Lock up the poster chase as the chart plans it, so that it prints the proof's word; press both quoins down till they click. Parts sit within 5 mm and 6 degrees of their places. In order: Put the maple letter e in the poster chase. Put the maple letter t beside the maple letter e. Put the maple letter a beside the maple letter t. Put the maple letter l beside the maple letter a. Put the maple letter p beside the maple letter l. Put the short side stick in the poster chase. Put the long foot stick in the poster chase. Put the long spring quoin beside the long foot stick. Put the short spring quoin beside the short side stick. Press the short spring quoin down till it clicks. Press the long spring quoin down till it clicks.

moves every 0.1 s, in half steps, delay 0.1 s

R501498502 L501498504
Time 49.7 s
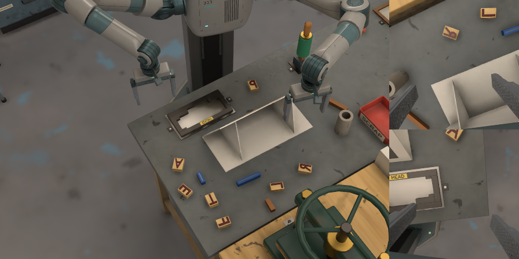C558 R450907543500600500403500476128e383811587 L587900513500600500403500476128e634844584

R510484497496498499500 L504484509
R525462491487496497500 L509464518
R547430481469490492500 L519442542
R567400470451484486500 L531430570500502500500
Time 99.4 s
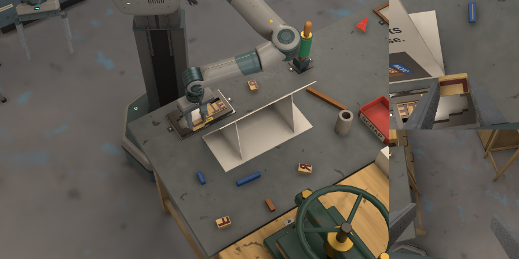C558 R372826530508585447401500485128e303754621 L489921522500600500410500457049e568840549

L501532558500590500500e506510507
L501534558500590500500e506510507
L501534560502588499500
L501534558500588500500
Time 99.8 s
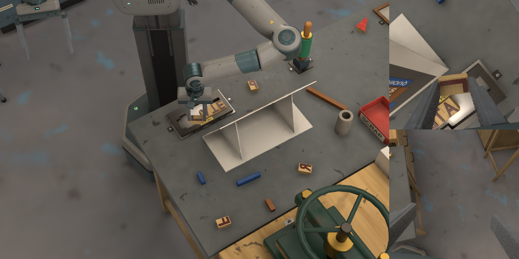C558 R372826530508585447401500485128e303754621 L489927532500600500401500510049e570842551

L501534558500588500500
L501536558500590500500
L501538560500588500500
L500550570500582500500
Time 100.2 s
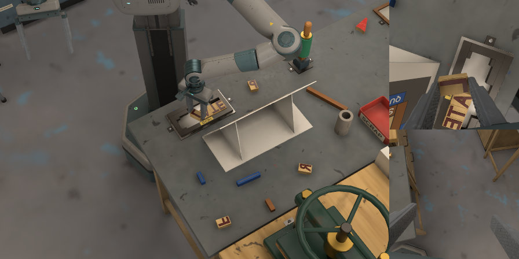C558 R372826530508585447401500485128e303754621 L489933542500600500420500560049e570844552

L501560576500572500500e495530503
L502566562500548500500e490534503
L501560537
L500542516
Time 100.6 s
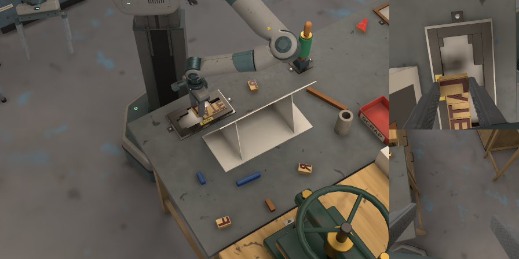C558 R372826531508585447401500485128e303754621 L489944553500600500449500586049e569849552

L499520504500502500500
hold
hold
hold
L502508499
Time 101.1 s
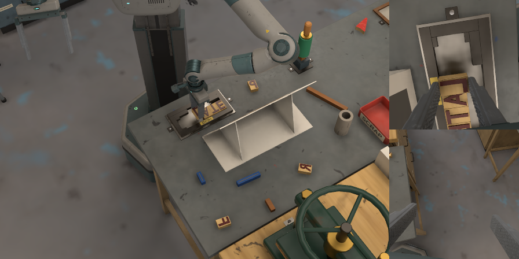C558 R372826530508585447401500485128e303754621 L489948554500600500451500587049e568852553

L502520499
L502530499
L502530499
L500524500498500501500
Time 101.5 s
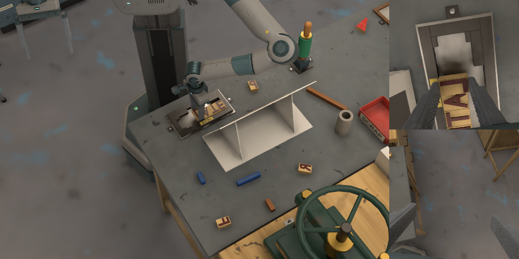C558 R372826530508585447401500485128e303754621 L489951553500600500451500587049e568854553

L502518501
L506510500
L508504500
L508502500
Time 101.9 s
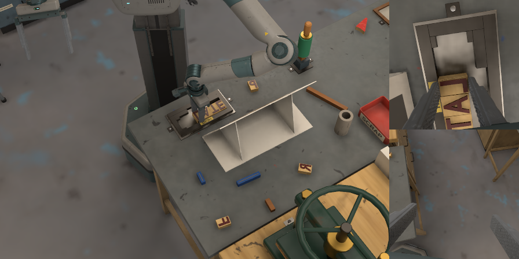C558 R372826530508585447401500485128e303754621 L489955553500600500451500587049e568856554

hold
hold
L502500499500500500510
L502500499500500500508
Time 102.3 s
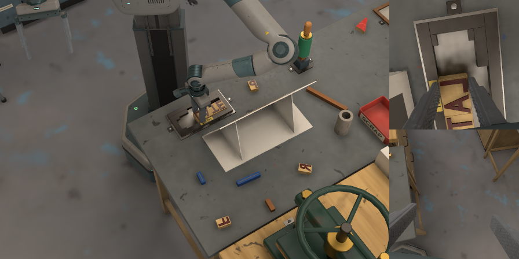C558 R371826531508585447401500485128e303754621 L490955553500600500451500587049e569856554

hold
hold
hold
hold
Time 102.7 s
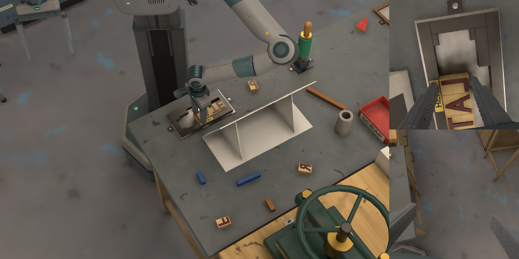C558 R372826530508585447401500485128e303754621 L490955553500600500451500587057e569856554

L501488502
L501474504
L508456506500498500500
L518444514500494500500
L541448529499472498500
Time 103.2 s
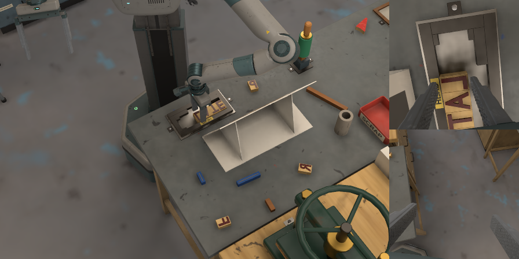C558 R372826530508585447401500485128e303754621 L490952553500600500450500587057e570854554

L561460542501448498513
L568476546503426497500
L565486543504418499500
L560492540504414499500
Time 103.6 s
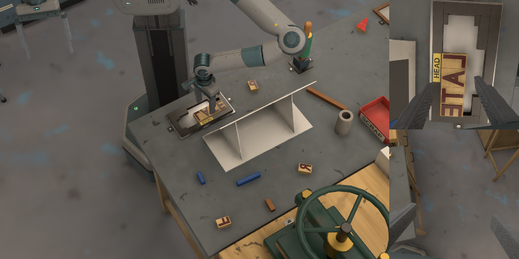C558 R372826530508585447401500485128e303754621 L499944559501600500430500571070e579851562

L556494539504414499500e552496565
L554496540503412497500e550494563
L551496538504412499500e549492568
L554498540504414499500e548490572
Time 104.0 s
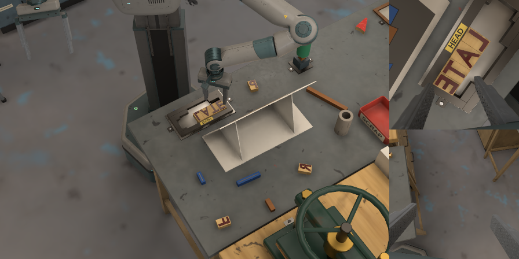C558 R372826530508585447401500485128e303754621 L509943565500600503404500526070e589851574

L554498540504414501500
L554498540504414501500
L553498538504412501500
L551498536502414501500
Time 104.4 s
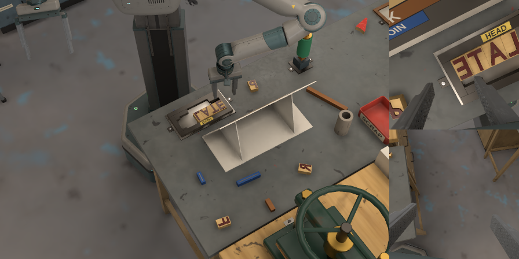C558 R372826530508585447401500485128e303754621 L518943572498600505403500474070e597848588

L551498538502414501500
L551500538503414503500
L551500538503412503500
L553500536503412503500
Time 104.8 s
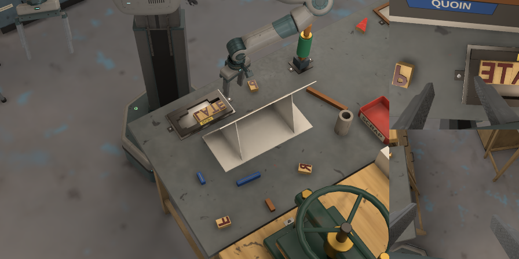C558 R372826530508585447401500485128e303754621 L527943578494600505430500429070e604843603

L553498536501414504500
L553500536501414504500
L553500536501414504500
L560502540501416504500
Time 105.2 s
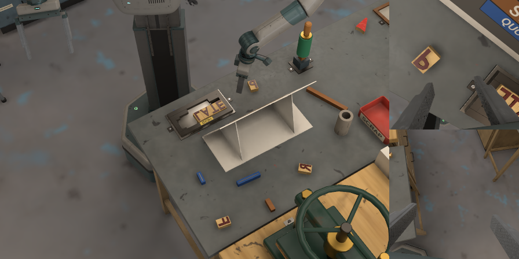C558 R372826530508585447401500485128e303754621 L537943585490599502476500403070e609835618

L565506543499424504500
L556518539499446502500
L540528527498470501500
L520524513
